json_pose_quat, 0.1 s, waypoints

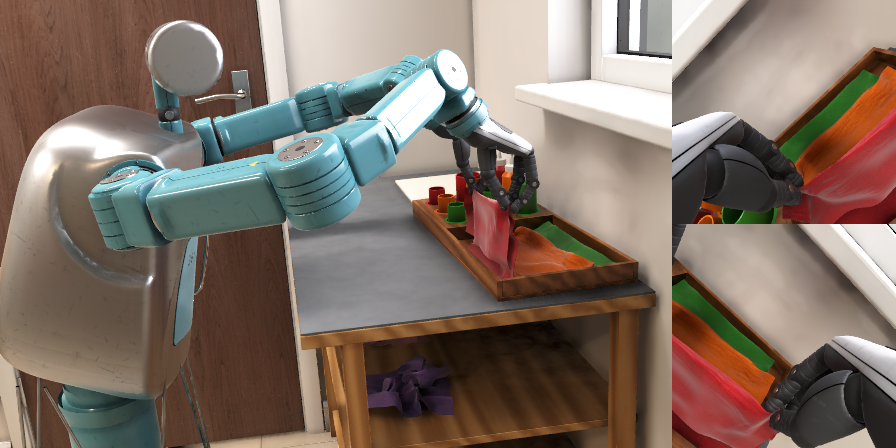R 702 -187 144, 0 0 -100, 100 7 0, 0, tips 12 45 122, 22 52 124, 3 56 125. L 702 3 124, 0 0 -100, -100 -8 0, 0, tips 14 -45 125, 23 -54 125, 4 -52 126. Base. Camera 395 -1242 442, 4 96 -28, 99 -7 -9
{"right": {"position": [0.702, -0.187, 0.144], "rotation": [0.002, -0.683, -0.731, 0.000], "gripper": 0.000, "thumb": [0.012, 0.045, 0.122], "index": [0.022, 0.052, 0.124], "middle": [0.003, 0.056, 0.125]}, "left": {"position": [0.702, 0.003, 0.124], "rotation": [0.000, -0.733, 0.680, -0.002], "gripper": 0.000, "thumb": [0.014, -0.045, 0.125], "index": [0.023, -0.054, 0.125], "middle": [0.004, -0.052, 0.126]}, "base": [0.000, 0.000, 0.000]}

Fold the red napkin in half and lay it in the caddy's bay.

{"right": {"position": [0.699, -0.186, 0.161], "rotation": [0.002, -0.679, -0.734, -0.002], "thumb": [0.019, 0.071, 0.109], "index": [0.019, 0.033, 0.115], "middle": [0.005, 0.044, 0.119]}, "left": {"position": [0.695, 0.005, 0.155], "rotation": [0.003, -0.734, 0.679, -0.002], "thumb": [0.019, -0.079, 0.107], "index": [0.019, -0.035, 0.116], "middle": [0.005, -0.040, 0.119]}}
